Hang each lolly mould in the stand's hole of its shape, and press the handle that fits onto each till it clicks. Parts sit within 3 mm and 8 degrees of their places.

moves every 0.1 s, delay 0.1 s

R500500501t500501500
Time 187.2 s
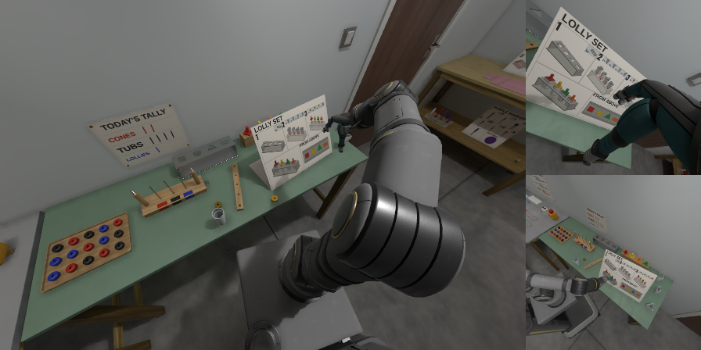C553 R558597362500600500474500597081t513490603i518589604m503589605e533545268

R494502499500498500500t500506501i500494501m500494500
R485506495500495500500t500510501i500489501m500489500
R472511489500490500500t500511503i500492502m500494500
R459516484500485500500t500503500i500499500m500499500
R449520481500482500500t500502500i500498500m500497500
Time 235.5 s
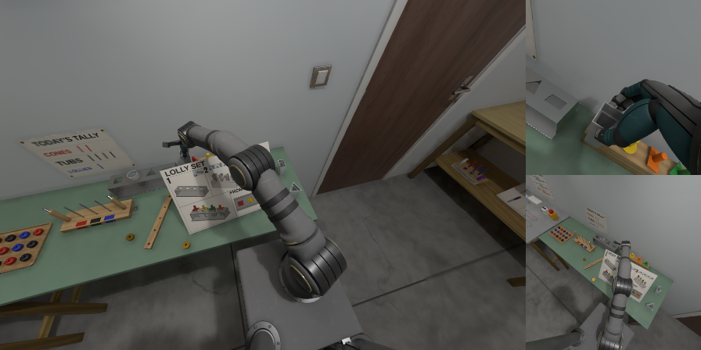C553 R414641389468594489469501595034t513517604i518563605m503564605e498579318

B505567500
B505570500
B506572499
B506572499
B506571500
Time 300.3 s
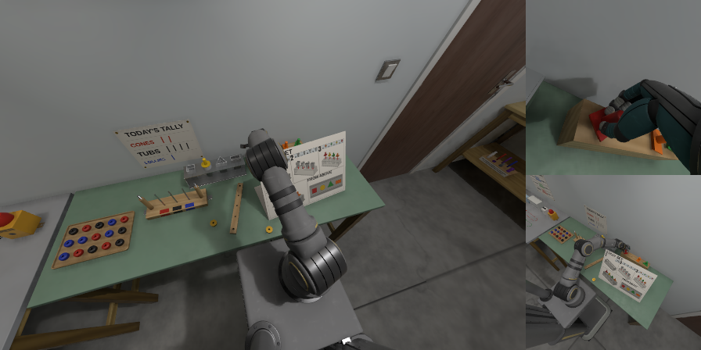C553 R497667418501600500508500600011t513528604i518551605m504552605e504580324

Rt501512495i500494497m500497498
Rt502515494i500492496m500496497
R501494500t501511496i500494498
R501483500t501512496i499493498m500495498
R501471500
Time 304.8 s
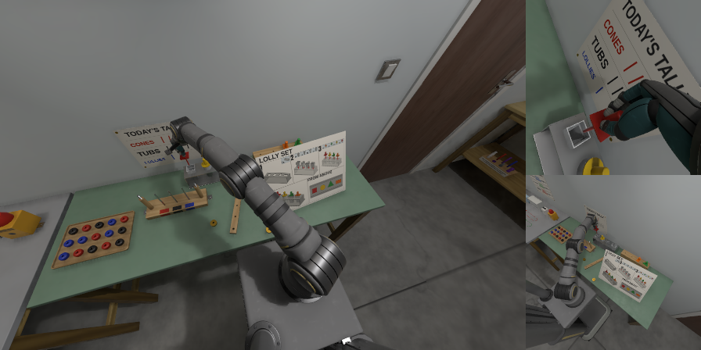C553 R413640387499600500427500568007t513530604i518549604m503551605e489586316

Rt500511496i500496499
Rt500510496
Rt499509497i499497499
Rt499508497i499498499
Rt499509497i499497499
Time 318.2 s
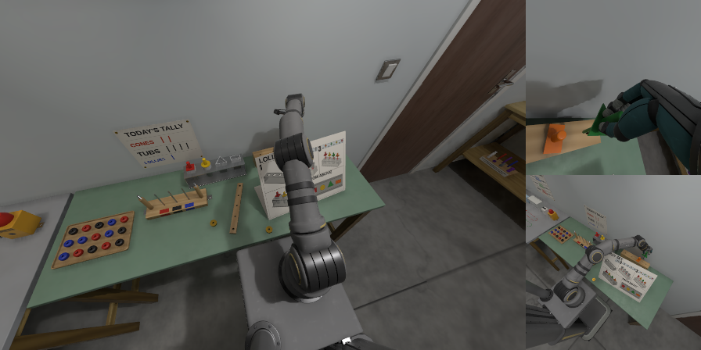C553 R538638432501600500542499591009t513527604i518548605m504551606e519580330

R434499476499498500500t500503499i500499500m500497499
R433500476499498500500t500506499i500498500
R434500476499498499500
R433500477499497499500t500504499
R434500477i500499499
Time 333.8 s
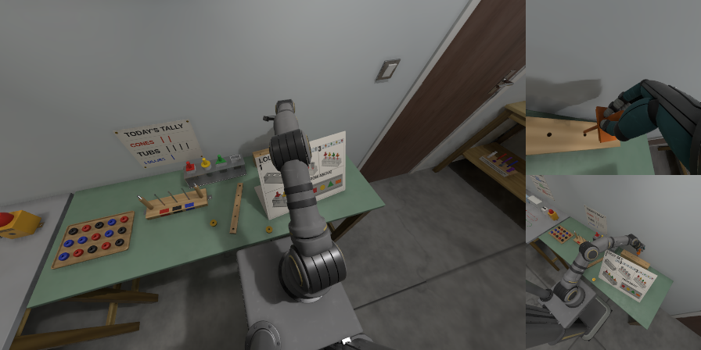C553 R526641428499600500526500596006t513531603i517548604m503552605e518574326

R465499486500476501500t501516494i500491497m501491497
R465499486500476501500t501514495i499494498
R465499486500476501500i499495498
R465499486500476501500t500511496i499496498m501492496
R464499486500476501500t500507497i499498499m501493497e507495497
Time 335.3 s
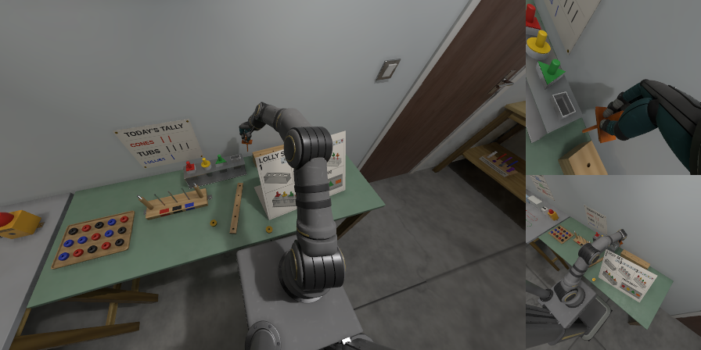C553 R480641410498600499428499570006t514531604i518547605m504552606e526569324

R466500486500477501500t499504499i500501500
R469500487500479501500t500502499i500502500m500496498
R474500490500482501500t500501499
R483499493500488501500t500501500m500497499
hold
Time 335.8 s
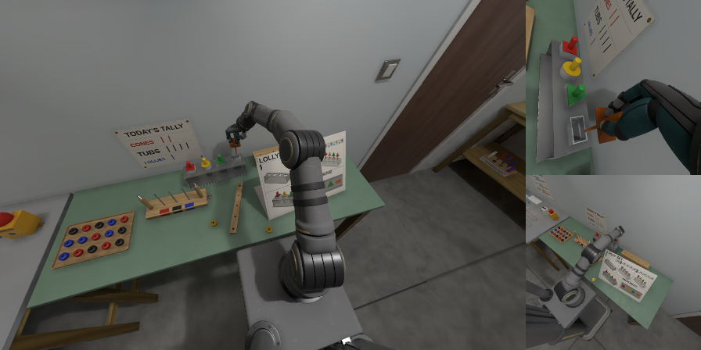C553 R468641405498600499412499547009t513529604i517548605m503552606e524574327

Rt499505499i500499500m500497499
hold
Rt499504499
hold
R500507500499499498500t499502499
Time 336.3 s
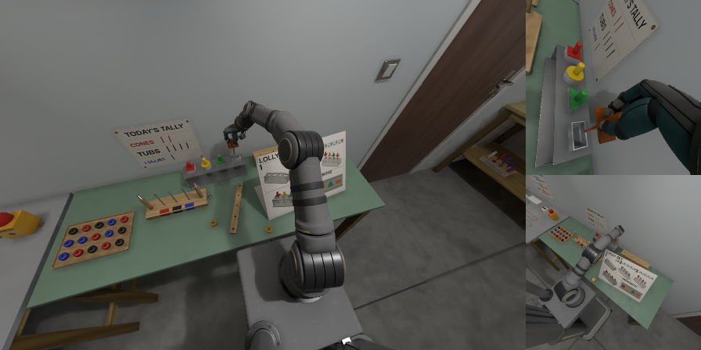C553 R466641404497600499409498542009t513529605i517548605m503552606e524575328

R500519500498497496500t499501499i500501500
R500532499498496495500
R500540500
R501540500t500505499i500498500
R501534500
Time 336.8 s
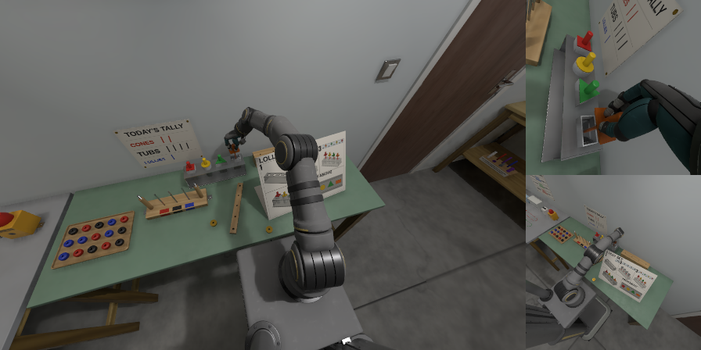C553 R466651404502600497408503539010t513528604i517549605m503551606e522579330

R501526499t500506498i500497499
R501519499t500505499
R500514500t499504499i500499500
R501510500t499505499i500499500
R500508500t499504499
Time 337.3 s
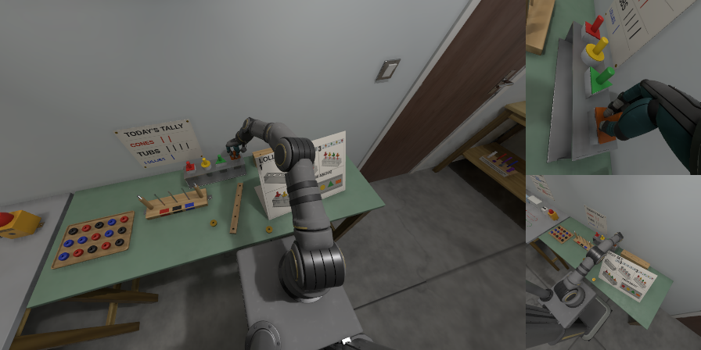C553 R466661404502600497408503538008t513529604i518548605m503552606e522584332

R501506500t499503499i500499500
R501506500
Rt499503499i500501500
R501503500t499503499i500501500
R501498500
R501494500t500507498i500499500
R501490500t500509497i500497499
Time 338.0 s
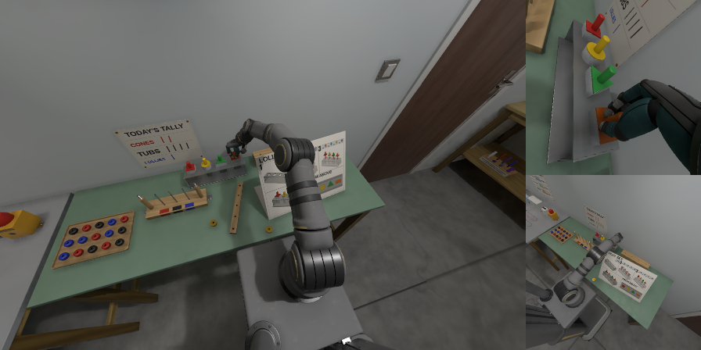C553 R466662404502600497408503539009t513528604i518548605m503551605e522585333

R501490501t500508498i500498499m501497499
R501492500t499504499i500499500
hold
Rt499503499
hold
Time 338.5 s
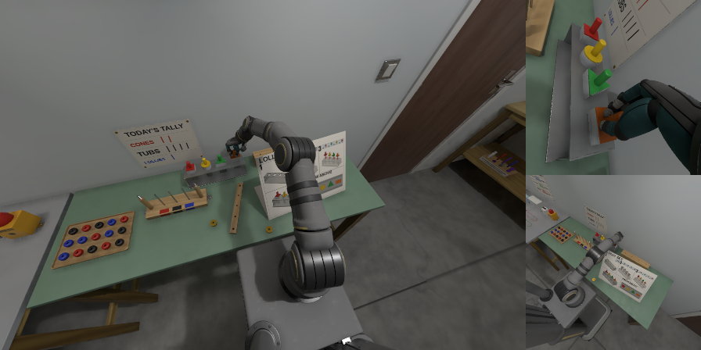C553 R466659404502600497408503538008t513529604i518548605m504552606e522583332

hold
R501503500t499502500i500501500m500497499
R501506500t499501500
R501508500
R500508500
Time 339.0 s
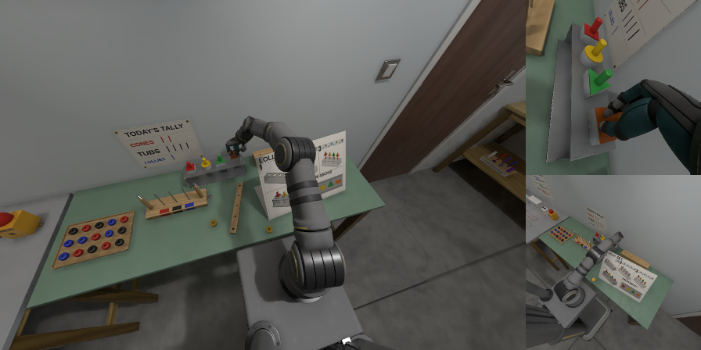C553 R466659404502600497408503538009t513528605i518548605m504552606e522584332

R500506500m500498500
Rt499501500
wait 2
Rt500501500m500499500
R501501500t500501500m500501500
Rt500499500i500501500
Rt500498500i500502500m500502500
Rt500497499i500503500m500503500
Rt500497500i500504500m500504501
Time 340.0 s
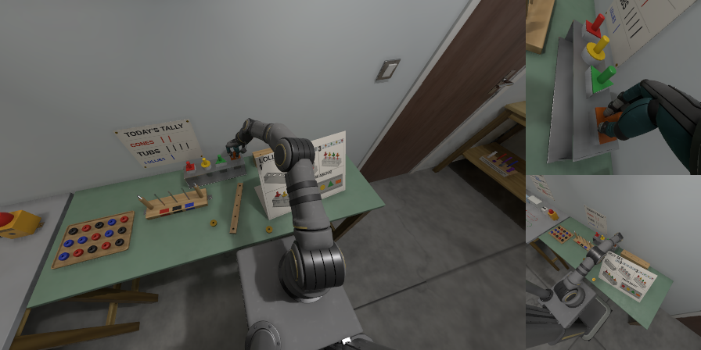C553 R466661404502600497408503539012t513526605i518549605m503551605e522585333

Rt500492499i500511500m500510500
Rt500488500i500519500m500515500
Rt500485500i500524499m500522500
Ri499522498m500521499
Ri499516498m500512499
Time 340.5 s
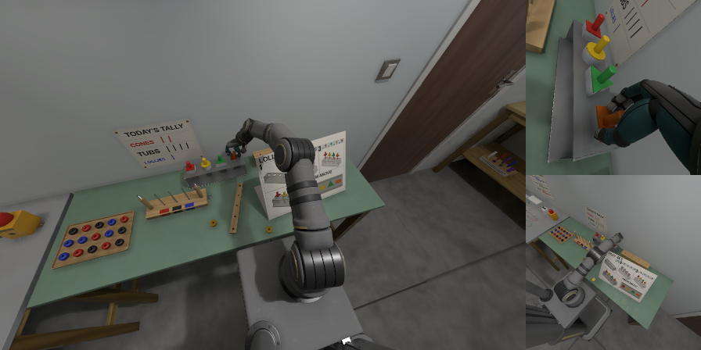C553 R466661404502600497408503539033t513517605i518562605m503562605e522585333

Ri500500501m500499500
R501499500i500493502m500493501
Ri501491502
hold
hold
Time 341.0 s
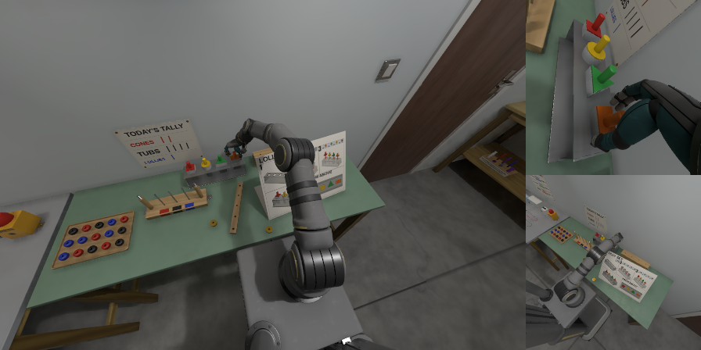C553 R466662404502600497408503538052t513508605i517573605m503572605e522585333

R500491500i500499500
R500476500
R500458500
R500444500
R501435497
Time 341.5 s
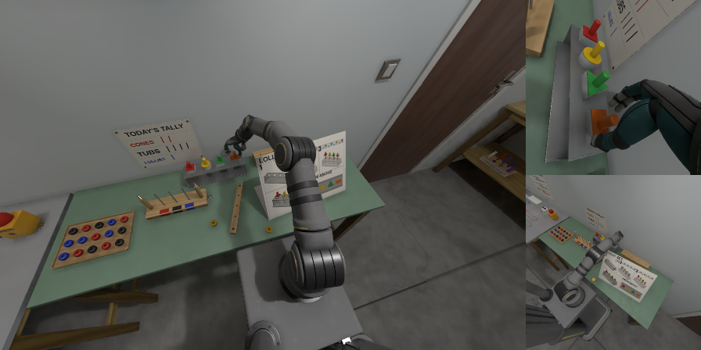C553 R466656404502600497408503538050t513508605i518571606m503571605e522582331

R502432491
R506437479
R510446465
R514460452
R517475442
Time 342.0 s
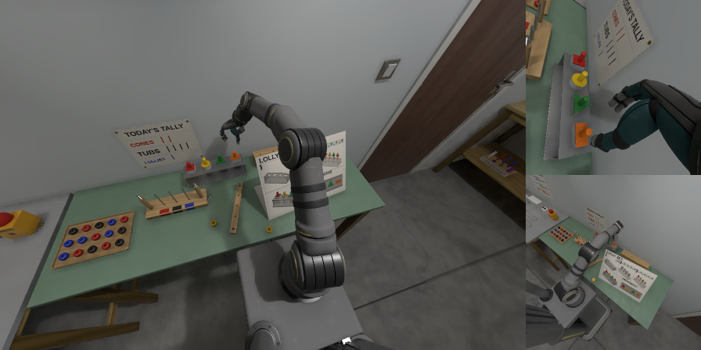C553 R467630398502600497408503539050t513508605i518571606m503571605e524568323

R517488442
R515496449
R511500463
hold
R504501492499500499500
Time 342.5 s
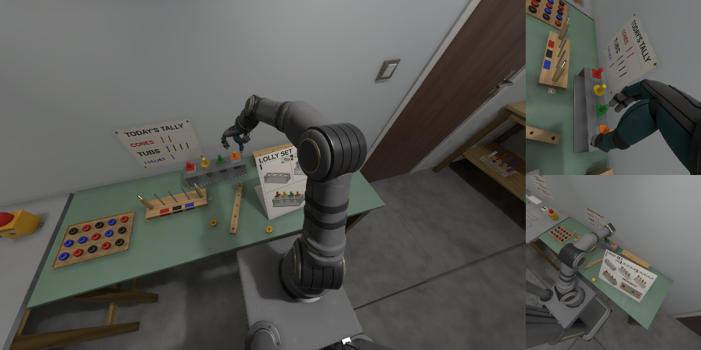C553 R473623377502600498408503539050t513508605i518571606m503571605e530553304

hold
hold
hold
hold
hold
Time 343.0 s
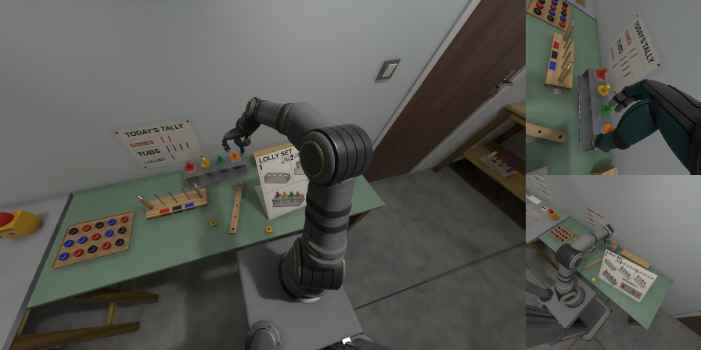C553 R474624375503600497408504539050t513508605i518571606m503571605e530552302

hold
hold
hold
hold
hold
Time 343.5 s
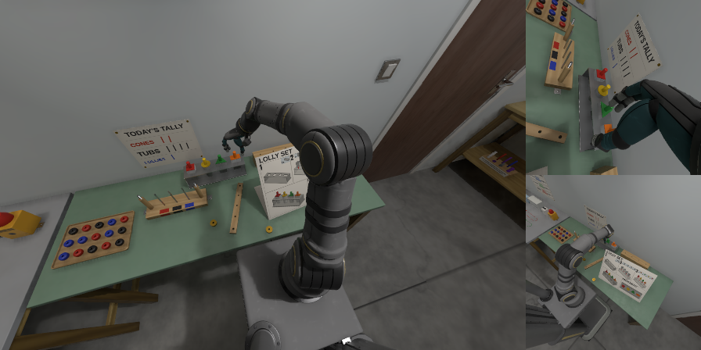C553 R474624375503600497408504539050t513508605i518571606m503571605e530552302

done
